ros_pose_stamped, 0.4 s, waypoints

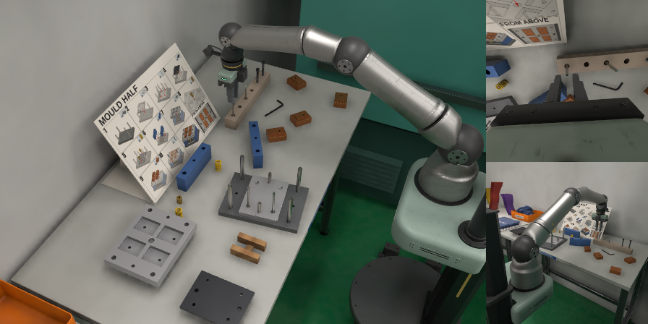R 730 -19 981, 0 0 -100, 0 -100 0, 20. Base. Camera 158 1128 1991, 30 -63 -72, -91 -42 0
pose: {position: {x: 0.7302, y: -0.0186, z: 0.9808}, orientation: {x: 1.000, y: -0.001, z: 0.001, w: 0.001}}
gripper: {position: 0.0198}
base: {forward: 0.0000, left: 0.0000, turn_left: 0.000}

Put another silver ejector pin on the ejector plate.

pose: {position: {x: 0.7303, y: -0.0189, z: 0.9320}, orientation: {x: 1.000, y: -0.001, z: 0.001, w: 0.002}}
